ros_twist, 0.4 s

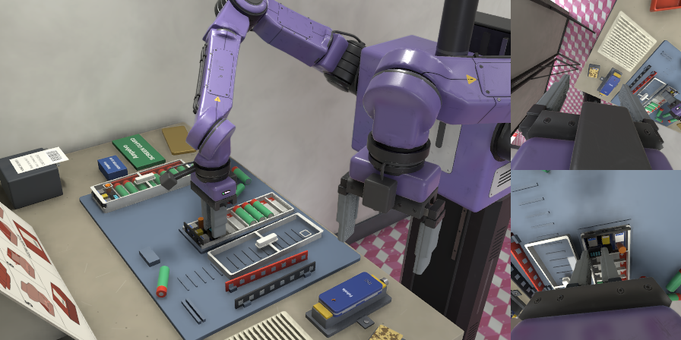R 507 -166 842, 0 0 -100, -4 -100 0, 21. L 522 256 1067, 0 0 -100, 27 -96 0, 94. Base. Camera 990 600 1505, -52 -68 -51, -80 61 0

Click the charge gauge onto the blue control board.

right_twist: {linear: {x: 0.000, y: 0.000, z: -0.013}, angular: {x: 0.00, y: 0.00, z: 0.00}}
right_gripper: {position: 0.000}
left_twist: {linear: {x: 0.000, y: 0.000, z: 0.000}, angular: {x: 0.00, y: 0.00, z: 0.00}}
left_gripper: {position: 0.094}
cmd_vel: {linear: {x: 0.000, y: 0.000}, angular: {z: 0.000}}
